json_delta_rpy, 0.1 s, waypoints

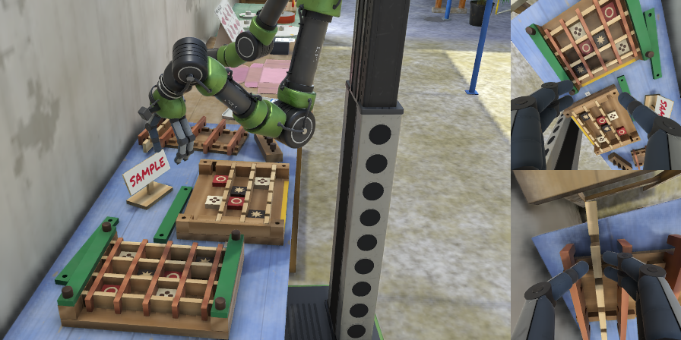R 543 -558 69, 0 0 -100, -96 27 0, 19, tips 0 -18 145, 12 17 147, -12 18 147. L 440 389 351, 3 2 -100, 76 -64 1, 59, tips 0 39 146, 12 -38 147, -12 -38 147. Base. Camera 287 1548 914, -3 -88 -47, -100 4 1

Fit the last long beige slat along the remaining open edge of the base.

{"right": {"position": {"x": 0.9, "y": 0.6, "z": -13.0}, "rotation": {"roll": -0.1, "pitch": -0.5, "yaw": -0.3}, "grip": 0.14, "thumb": {"thumb_x": 0.0, "thumb_y": -0.2, "thumb_z": 0.1}, "index": {"index_x": 0.0, "index_y": -0.3, "index_z": 0.1}, "middle": {"middle_x": 0.0, "middle_y": 0.1, "middle_z": 0.0}}, "left": {"position": {"x": 0.6, "y": -0.2, "z": -0.1}, "rotation": {"roll": 0.2, "pitch": -0.1, "yaw": 0.0}, "grip": 0.48, "thumb": {"thumb_x": 0.0, "thumb_y": -0.1, "thumb_z": 0.1}, "index": {"index_x": 0.0, "index_y": -0.8, "index_z": 0.0}, "middle": {"middle_x": 0.0, "middle_y": -0.8, "middle_z": 0.0}}, "base": {"forward": -0.7, "left": 0.2, "turn_left": 0.0}}
